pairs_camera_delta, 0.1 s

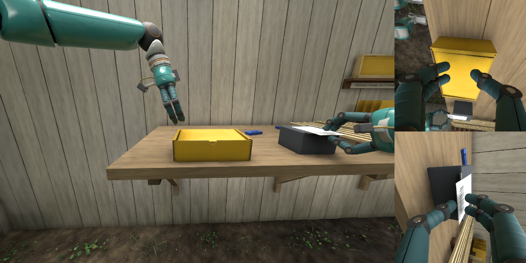R 386 6 372, -4 8 100, -1 -100 8, 12, tips 0 -15 145, 12 15 146, -12 14 146. L -57 -45 408, 33 93 16, -3 -15 99, 33, tips 0 25 145, 12 -25 146, -12 -24 146. Base. Head 3 14. Camera 174, 0 -97 -24

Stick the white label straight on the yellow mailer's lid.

R: position x=+0 y=+0 z=+0 grip=-8 thumb thumb_x=+0 thumb_y=+4 thumb_z=+0 index index_x=+0 index_y=-5 index_z=+0 middle middle_x=+0 middle_y=-5 middle_z=+0 | L: position x=+0 y=+0 z=+0 grip=+1 thumb thumb_x=+0 thumb_y=+0 thumb_z=+0 index index_x=+0 index_y=-1 index_z=+0 middle middle_x=+0 middle_y=+0 middle_z=+0 | base forward=+0 left=+0 turn_left=+0.0
